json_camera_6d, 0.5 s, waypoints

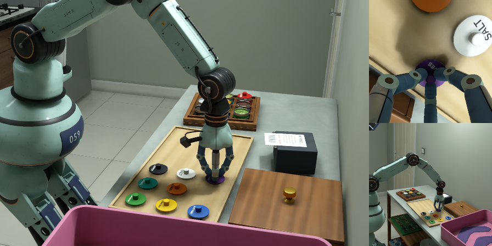R 82 134 1250, 1 91 42, 5 -42 91, 13, tips 0 -14 147, 13 7 147, -13 8 147. Base. Camera 1484, 0 -91 -42
{"arm": {"position": [0.082, 0.134, 1.250], "rotation": [-0.999, -0.012, 0.051, 0.051, -0.418, 0.907], "gripper": 0.013, "thumb": [0.000, -0.014, 0.147], "index": [0.013, 0.007, 0.147], "middle": [-0.013, 0.008, 0.147]}, "base": [0.000, 0.000, 0.000]}

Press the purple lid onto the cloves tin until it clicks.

{"arm": {"position": [0.083, 0.113, 1.245], "rotation": [-0.999, -0.012, 0.051, 0.051, -0.418, 0.907], "gripper": 0.000, "thumb": [0.000, -0.005, 0.142], "index": [0.002, 0.001, 0.141], "middle": [-0.001, 0.000, 0.140]}, "base": [-0.001, 0.000, 0.000]}
